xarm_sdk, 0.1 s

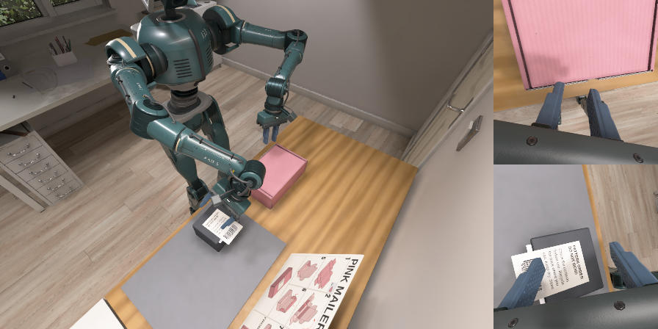R 537 -326 979, -36 -45 -82, -91 -4 42, 82. L 462 46 983, 8 -17 -98, -31 -94 14, 30. Base. Camera 852 -514 1621, -44 48 -76, 75 67 -1
right.set_servo_cartesian([537.0, -326.5, 978.9, 152.7, -23.2, -75.8])
right.set_gripper_position(636)
left.set_servo_cartesian([462.1, 46.0, 983.2, 171.9, -7.3, -17.1])
left.set_gripper_position(232)
base.move(0.0, 0.0, 0.0)

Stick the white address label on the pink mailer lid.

right.set_servo_cartesian([537.3, -326.4, 978.8, 152.7, -23.2, -75.8])
left.set_servo_cartesian([462.7, 46.3, 983.2, 171.9, -7.3, -17.0])
base.move(12.6, 2.2, 1.2)
